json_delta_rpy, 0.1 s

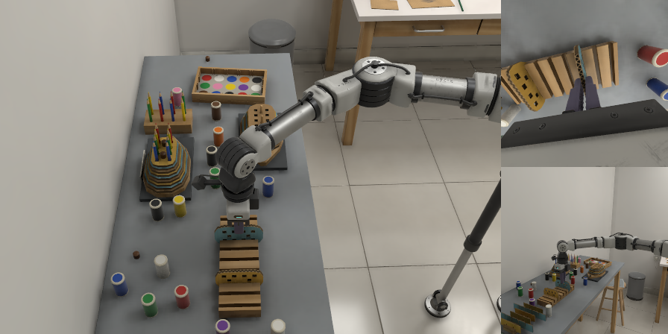R 886 80 79, 0 0 -100, -1 -100 0, 6. Base. Camera 889 808 1032, -3 -69 -72, -100 4 0

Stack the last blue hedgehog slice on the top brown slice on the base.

{"arm": {"position": {"x": 0.0, "y": 0.0, "z": 10.9}, "grip": 0.03}}
